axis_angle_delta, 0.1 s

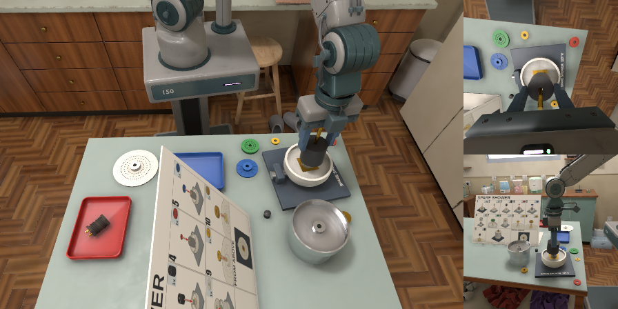R 524 244 132, 1 0 -100, -2 100 0, 53. Base. Camera 892 -24 627, -59 13 -80, 20 98 1

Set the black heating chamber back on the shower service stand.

position: -0.1 0.0 -1.9; rotation: 0.94 0.29 0.20 0.1; gripper: 4.8
